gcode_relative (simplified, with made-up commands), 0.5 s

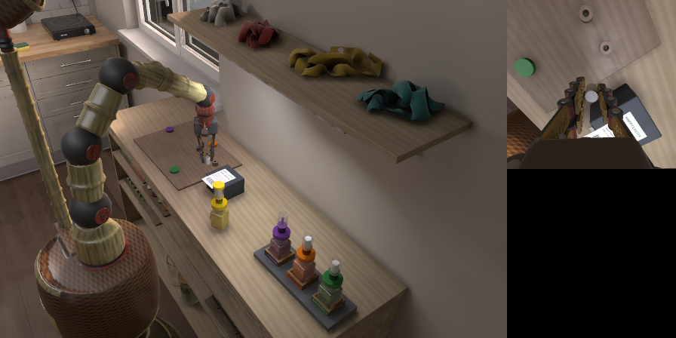R 562 156 102, 0 0 -100, 84 -54 0, 20. Base. Camera -174 -1080 1112, 50 63 -60, 79 -61 2

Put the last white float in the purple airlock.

G91 G1 X-2.2 Y-19.5 Z74.5 A0.0 B-0.4 C-5.8 S20.1
